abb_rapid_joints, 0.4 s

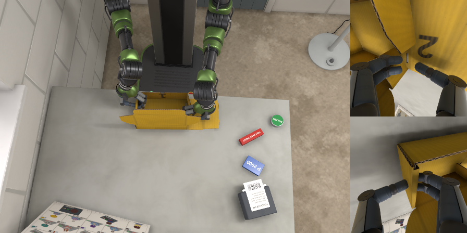R joints -17 -5 105 -26 -89 -71, 491 -111 39, 31 33 -89, -10 94 31, 3, tips 0 -8 125, 12 12 130, -12 13 131. L joints -7 3 96 -13 -91 -80, 522 131 28, 18 -47 -86, 3 88 -47, 23, tips 0 20 129, 12 -19 130, -12 -19 130. Torso joints 750. Base. Camera 969 108 1435, -30 -3 -95, -8 100 -1
T_ROB_R: MoveAbsJ [-17.3,-5.0,105.5,-25.5,-88.8,-70.8], vmax, fine, tool0;
T_ROB_R: g_MoveTo 3.3;
T_ROB_R: Set_thumb [0.0,-8.2,124.8];
T_ROB_R: Set_index [11.5,11.6,129.6];
T_ROB_R: Set_middle [-11.5,12.8,130.7];
T_ROB_L: MoveAbsJ [-6.8,3.0,95.7,-12.9,-90.6,-79.7], vmax, fine, tool0;
T_ROB_L: g_MoveTo 22.6;
T_ROB_L: Set_thumb [0.0,20.5,129.4];
T_ROB_L: Set_index [11.5,-19.5,130.2];
T_ROB_L: Set_middle [-11.5,-19.0,130.2];
Set_torso [749.9];
Set_base [0.0,0.0,0.0];

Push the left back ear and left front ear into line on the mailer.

T_ROB_R: MoveAbsJ [-17.4,-5.0,104.3,-25.2,-87.9,-70.2], vmax, fine, tool0;
T_ROB_R: g_MoveTo 0.0;
T_ROB_R: Set_thumb [0.0,5.4,116.3];
T_ROB_R: Set_index [11.5,-2.1,122.5];
T_ROB_R: Set_middle [-11.5,-3.4,122.4];
T_ROB_L: MoveAbsJ [-2.3,0.4,98.7,-12.2,-90.1,-84.1], vmax, fine, tool0;
T_ROB_L: g_MoveTo 24.1;
T_ROB_L: Set_thumb [0.0,21.0,129.9];
T_ROB_L: Set_index [11.5,-19.8,130.4];
T_ROB_L: Set_middle [-11.5,-20.5,130.4];
